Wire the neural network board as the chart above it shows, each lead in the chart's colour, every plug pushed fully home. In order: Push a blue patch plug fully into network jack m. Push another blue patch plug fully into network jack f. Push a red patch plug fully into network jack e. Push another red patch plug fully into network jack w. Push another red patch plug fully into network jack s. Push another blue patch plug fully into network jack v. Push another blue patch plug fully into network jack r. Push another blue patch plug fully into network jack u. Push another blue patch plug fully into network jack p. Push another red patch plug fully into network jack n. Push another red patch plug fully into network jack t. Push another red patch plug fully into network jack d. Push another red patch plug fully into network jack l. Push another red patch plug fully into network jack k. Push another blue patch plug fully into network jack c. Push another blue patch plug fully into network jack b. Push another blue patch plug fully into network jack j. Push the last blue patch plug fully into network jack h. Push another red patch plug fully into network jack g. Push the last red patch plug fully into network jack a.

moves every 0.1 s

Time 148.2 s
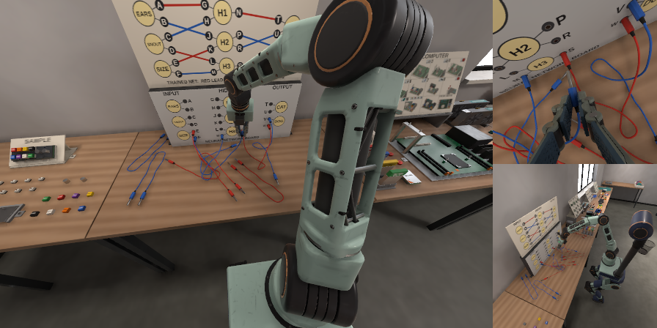C547 R497612404500593537600500502013e533513307 E493547

R510491519499481500500
R504499521500490500500
R500502517
R499503509
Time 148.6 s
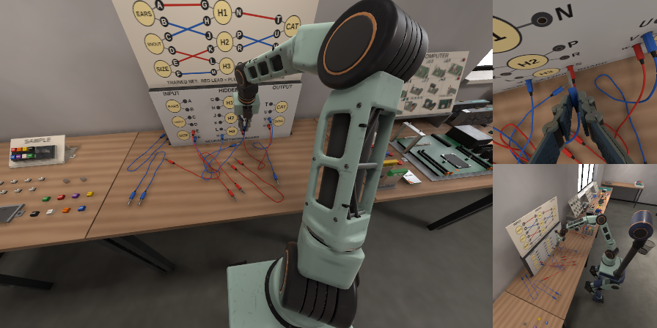C547 R498612411495593536599500515013e539516311 E493547

R500502503500500500500
hold
hold
hold
hold
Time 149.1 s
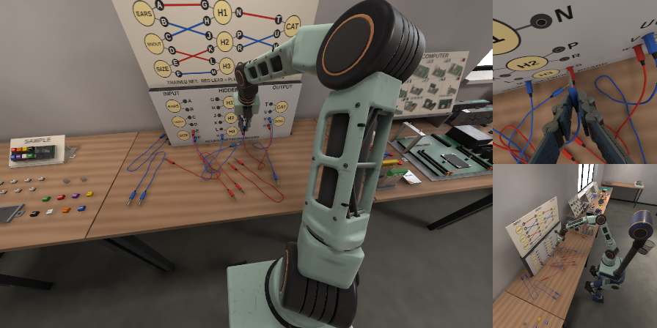C547 R498612412495593536599500515013e539517312 E493547

R499500507
R498500513
R498501512
R499500509501500500500
